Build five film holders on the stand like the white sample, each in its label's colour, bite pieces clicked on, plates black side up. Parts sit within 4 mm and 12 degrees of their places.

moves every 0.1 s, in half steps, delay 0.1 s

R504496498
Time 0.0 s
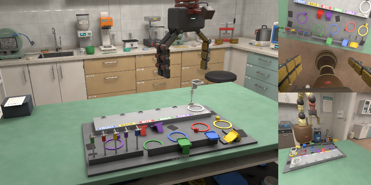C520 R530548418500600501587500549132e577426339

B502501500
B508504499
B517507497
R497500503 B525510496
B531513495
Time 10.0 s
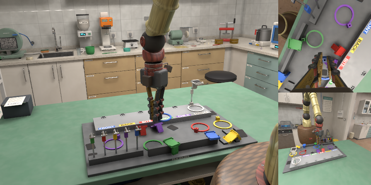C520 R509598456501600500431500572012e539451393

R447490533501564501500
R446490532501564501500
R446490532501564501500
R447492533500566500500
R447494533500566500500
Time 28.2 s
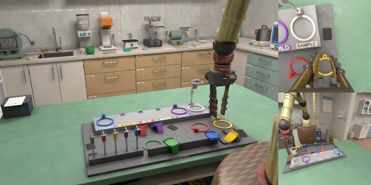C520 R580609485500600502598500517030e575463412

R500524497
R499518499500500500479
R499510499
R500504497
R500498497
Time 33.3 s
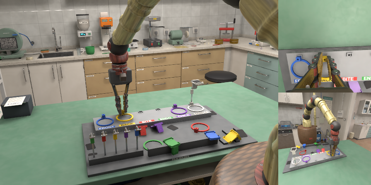C520 R477606493500600500596500526012e521482414

R501500499
R501502499
R501504499
hold
R504498498
R504498498
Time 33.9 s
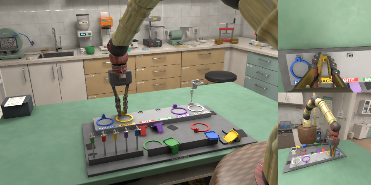C520 R476608493500600500596500526012e521483414

R506500500
R501502501
hold
hold
R504498498
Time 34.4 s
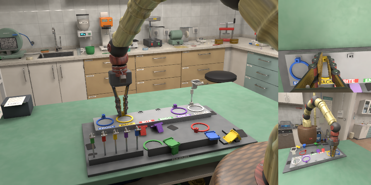C520 R476608493500600500596500526012e521484415

hold
hold
R503498497500500500510
R503498497500500500508
hold
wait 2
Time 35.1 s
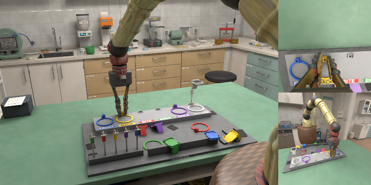C520 R476609493500600500596500526018e521484415

R503496500
R503488500500500500510
R503474500
R514464494501490501500
R535462483501472501500
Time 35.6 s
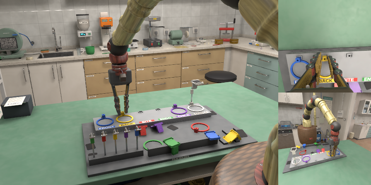C520 R476606493500600500596500527020e521483414

R557466474500454500500
R568472471500444500500
R574482468499438501500
R574488468497438500500
R572490469499438499500
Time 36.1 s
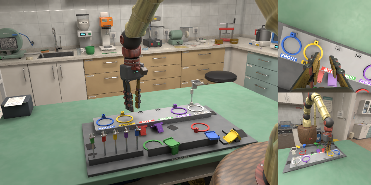C520 R491600487499600501576500565030e529470410

R571492471500438500500
R572492466500438500500
R572492466500438500500
R572494466499438499500
R572496469499438499500
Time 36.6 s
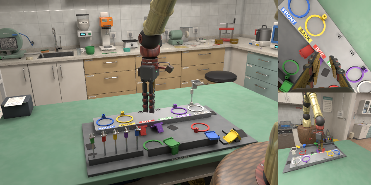C520 R511599479499600501526500596030e540460405

R571498468500438500500
R571500468500438500500
R572500466500438500500
R572502466499438499500
R571502468499438499500
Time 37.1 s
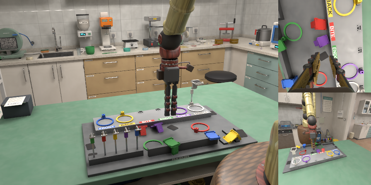C520 R529599471499600500473499596030e550454401

R571506468499436499500
R571508468500436500500
R571512468499438501500
R565518468499444501500
R556526473500450500500
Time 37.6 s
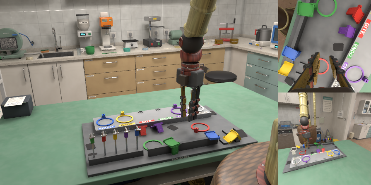C520 R545602464499600499431500572030e557452399

R538528480501464499500
R518524489
R504514496
R500506497499500499500
hold
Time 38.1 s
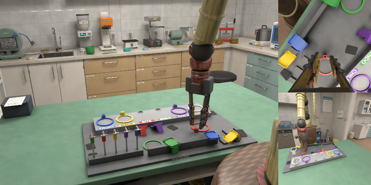C520 R552609461499600499417500556030e560455401

R500496497
hold
hold
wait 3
R497498497
hold
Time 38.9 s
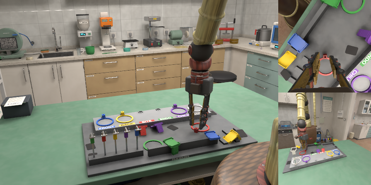C520 R552609461500600499417500556030e560455401

R497498497
R499496499
hold
hold
R500506497503500500500
R500516497504500501500
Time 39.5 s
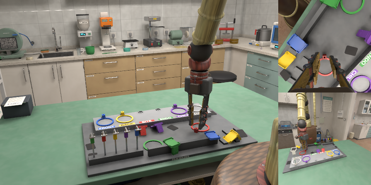C520 R551609461500600499417500556030e560455401

R501522496504500501500
R501520499503500500479
R500512497
R499504499
R500498497
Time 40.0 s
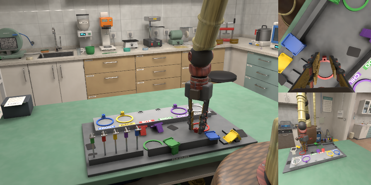C520 R551614461500600501417499556029e560458403

hold
hold
hold
hold
hold
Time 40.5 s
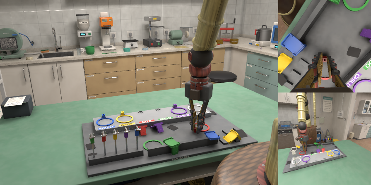C520 R551614461500600501417499556012e560458403

hold
R493484502500506500500
R486472506500516500500
R471464519500536500500
R457468528499552499500
R447472536499562499500
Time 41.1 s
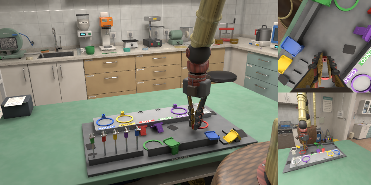C520 R547609464500600501428499570012e557456402

R445478536499564499500
R446482534500566500500
R447482536501566501500
R449484534501564501500
R449484534501564501500
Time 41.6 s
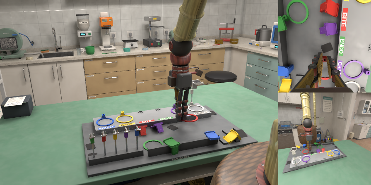C520 R533605473500600500476500597012e550458405

R447486536500564500500
R447488536500564500500
R447488536501564501500
R449488534501564501500
R449490534501566501500
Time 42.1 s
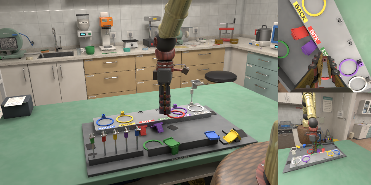C520 R521602482500600500526500597012e545462408

R449490534500566500500
R449494534500564500500
R447494536503564500500
R449498534503564500500
R449500534503564500500
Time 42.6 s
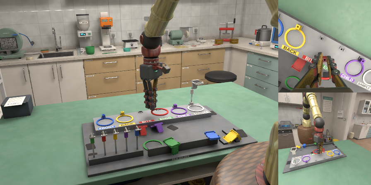C520 R508601491500600500574500567012e538469412

R453510533500560500500
R458518527500552500500
R477522516501532501500
R492518506
R503508497501502501500
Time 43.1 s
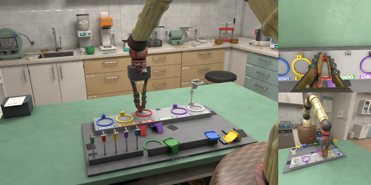C520 R496605499500600500596500526012e532479417

hold
hold
hold
hold
hold
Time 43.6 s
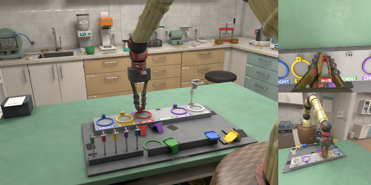C520 R496606499500600501597500526012e532479417

hold
hold
hold
R504496498
hold
hold
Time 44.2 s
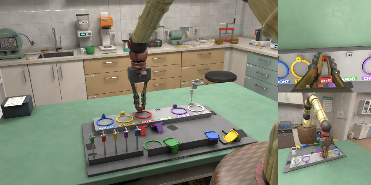C520 R497606499500600501597500526012e532479417

hold
R503500497
R501502499
R501502499
R501500499
R503500497
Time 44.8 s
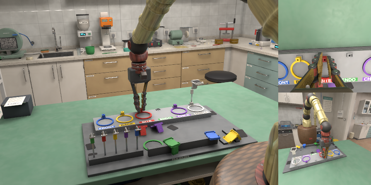C520 R497607499500600501597500526012e532480417

R504500498
R503500500
R501502501
hold
hold
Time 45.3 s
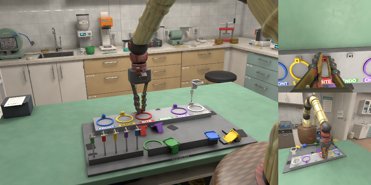C520 R497608499500600500597500526012e532480418

hold
hold
hold
R501498499500500500510
R501498499500500500508
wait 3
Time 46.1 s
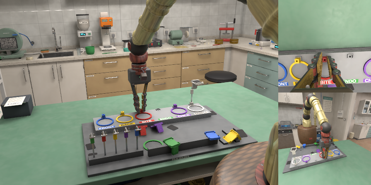C520 R497608499500600500596500526021e532481418

hold
R503488497500500500524
R503474497
R502458483500492500500
R500446459500476500500
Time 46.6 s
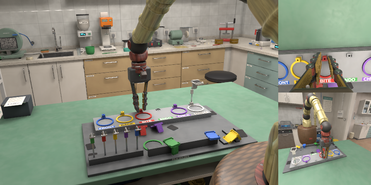C520 R497605498500600500596500528020e532478416

R498442429500460500500
R498442408500448500500
R499446395501442499500
R499450392501440499500
R498454394499438499500
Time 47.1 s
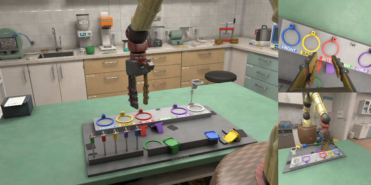C520 R496593479500600502579498562044e533462404

R499458392499438499500
R498462394499436499500
R499464392500438497500
R499464392499438499500
R498466391499438499500
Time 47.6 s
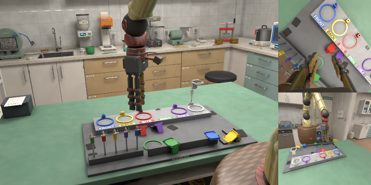C520 R495583449500600504530496595044e537443381

R499472392500436500500
R499478392500438500500
R499488404500444500500
R499504422499454499500
R500516448497468500500
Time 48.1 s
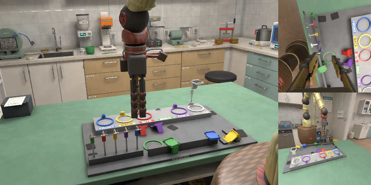C520 R494579424499600506481494598044e540434365

R499520477497484500500
R501514496
hold
hold
hold
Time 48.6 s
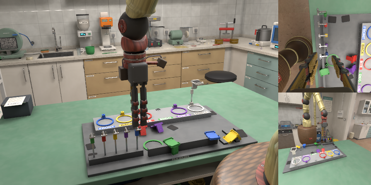C520 R494583422499600504474496596044e539435365

hold
hold
hold
hold
hold
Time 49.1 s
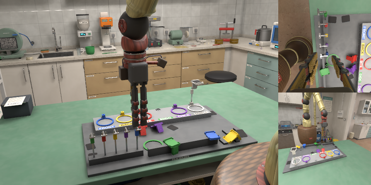C520 R494583422499600504474496596044e539435365

hold
R503498500
hold
Re493496510
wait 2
R503506500501500501500
